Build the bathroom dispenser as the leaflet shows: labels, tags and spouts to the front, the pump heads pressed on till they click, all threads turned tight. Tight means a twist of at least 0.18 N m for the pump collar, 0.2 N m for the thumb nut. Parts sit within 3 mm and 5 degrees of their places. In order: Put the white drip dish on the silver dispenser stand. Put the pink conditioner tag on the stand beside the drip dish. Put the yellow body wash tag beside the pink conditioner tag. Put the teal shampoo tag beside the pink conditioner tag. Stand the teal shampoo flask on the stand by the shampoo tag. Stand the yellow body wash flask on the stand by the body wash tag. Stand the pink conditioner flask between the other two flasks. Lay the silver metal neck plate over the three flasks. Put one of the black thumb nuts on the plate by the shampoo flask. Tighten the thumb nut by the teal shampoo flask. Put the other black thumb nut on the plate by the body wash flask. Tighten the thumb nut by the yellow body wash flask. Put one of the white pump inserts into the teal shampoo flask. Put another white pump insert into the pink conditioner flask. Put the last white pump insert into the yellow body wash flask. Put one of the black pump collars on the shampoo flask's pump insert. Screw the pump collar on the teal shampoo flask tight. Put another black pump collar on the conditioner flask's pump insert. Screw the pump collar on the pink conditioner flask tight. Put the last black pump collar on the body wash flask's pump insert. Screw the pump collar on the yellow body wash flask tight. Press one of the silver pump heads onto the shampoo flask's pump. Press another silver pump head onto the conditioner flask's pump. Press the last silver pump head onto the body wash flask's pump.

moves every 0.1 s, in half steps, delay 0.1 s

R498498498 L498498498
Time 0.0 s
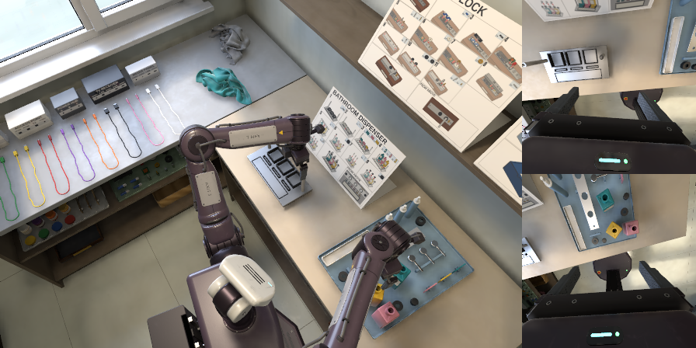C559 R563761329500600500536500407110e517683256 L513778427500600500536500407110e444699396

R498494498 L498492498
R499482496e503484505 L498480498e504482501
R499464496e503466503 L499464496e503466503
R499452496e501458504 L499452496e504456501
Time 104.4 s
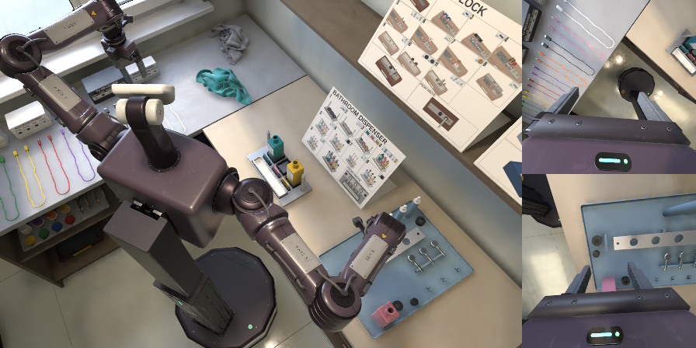C559 R570805340499600500587500550068e524705291 L369730501500600500590500456110e338651432

R557500384e477490483
R556502389e490490492
R549502402e500496500
R534510430e506500501
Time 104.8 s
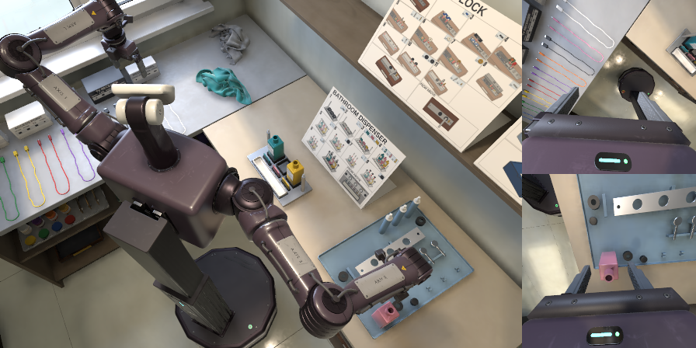C559 R582805315499600500587500550068e521703289 L369730501500600500590500456110e338651432

R520522457
R508524481
R501518496
R498510502
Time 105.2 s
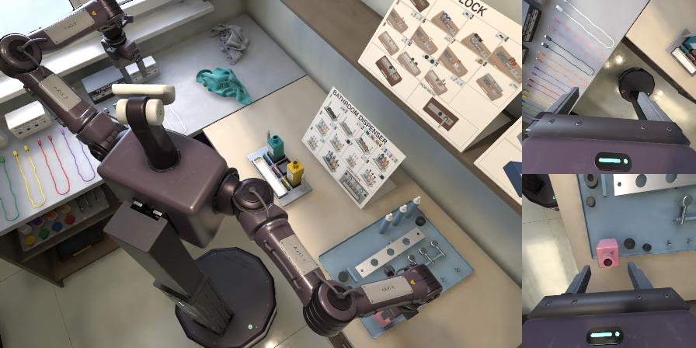C559 R585810310499600500587501550068e524704291 L370730501500600500590500456110e338651433

R496506501
hold
hold
hold
hold
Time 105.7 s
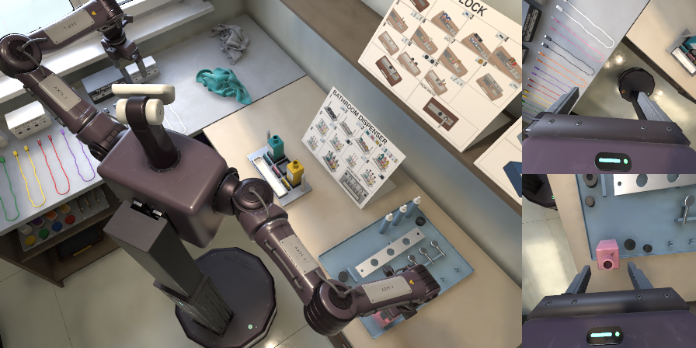C559 R585811310500600500587500550068e524704291 L369730501500600500590500456110e338651432

hold
R496498499
hold
R496498499
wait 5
R496512499
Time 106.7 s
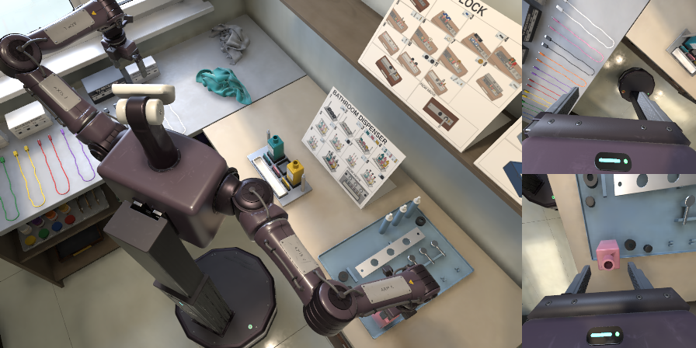C559 R584811310500600500587500550068e524704291 L369730501500600500590500456110e338651432

R496526501
R496538499
R498544498
R498542500
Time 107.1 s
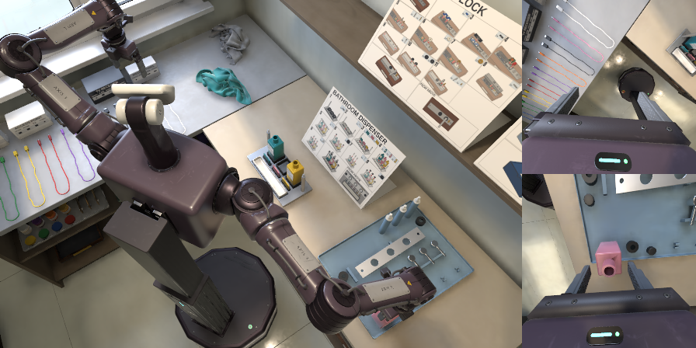C559 R584819310499600500587501550068e526707293 L369730501500600500590500456110e338651433

R498534500
R498522500500500498500
R498514500e500510502
R496508499e502512500
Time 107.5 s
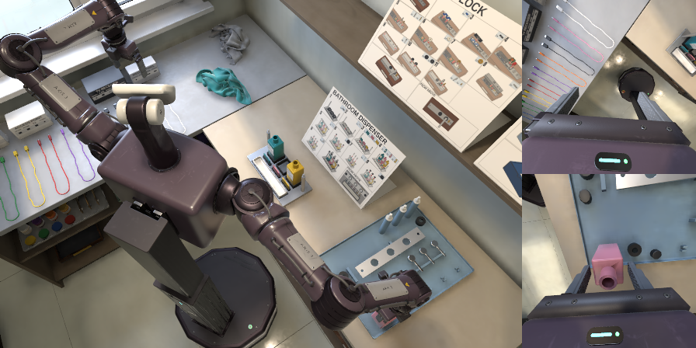C559 R584825310500600500587500550068e528709294 L369730501500600500590500456110e338651433

R496504499
hold
hold
R498498500500500500460
R498498500500500500460
